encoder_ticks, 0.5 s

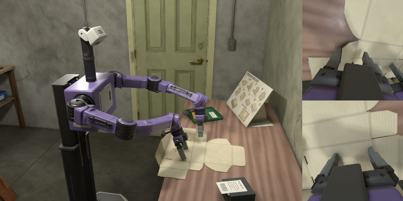R joints 82 22 81 82 -89 -82 91, 590 -54 838, 32 0 -95, -1 -100 0, 94. L joints 84 18 86 46 -57 -85 50, 672 134 867, 8 -21 -97, -3 -98 20, 66. Torso joints 736. Base. Camera 719 -1456 1736, -20 90 -38, 98 21 -3
2985,2296,2969,2985,1031,1112,3083,94,2998,2251,3026,2569,1401,1077,2614,66,736,0,0,2048

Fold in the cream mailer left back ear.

2969,2290,2965,2966,1021,1131,3063,94,3024,2214,2990,2676,1287,1205,2740,65,735,0,0,2048
